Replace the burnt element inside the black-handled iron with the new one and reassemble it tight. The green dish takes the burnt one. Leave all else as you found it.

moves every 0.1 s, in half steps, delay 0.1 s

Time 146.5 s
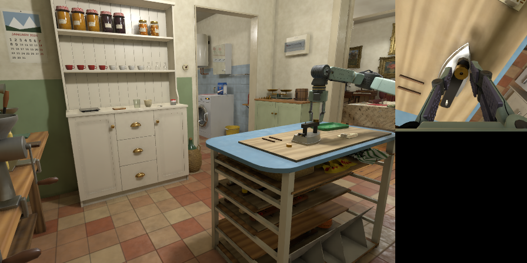C512 R658549556500600500584500445030e742501587

R500500500500402500500
R501500499500386500500e501504501
R501500499500382500500
R501500499501382499500
R500500500500380500500e500498500
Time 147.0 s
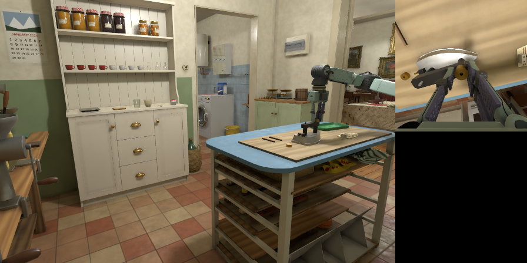C512 R658548556500600500595500532025e742503587

R500500500500380500500e503486497
R500500500500384500500
R500500500501382499500e497504500
R500502500501384499500e501492499
R500502500501382501500
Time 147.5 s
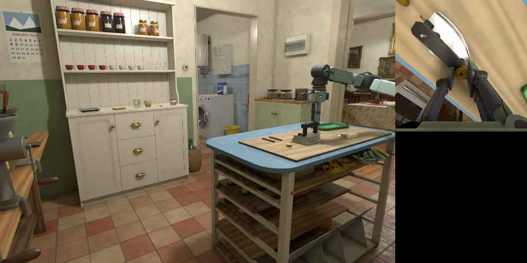C512 R658548556500600500512500599025e741503587

R500502500501382501500
R500502500501384499500e503494500
R500502500501380499500
R499502501500382500500
R499502501500380500500e501494499
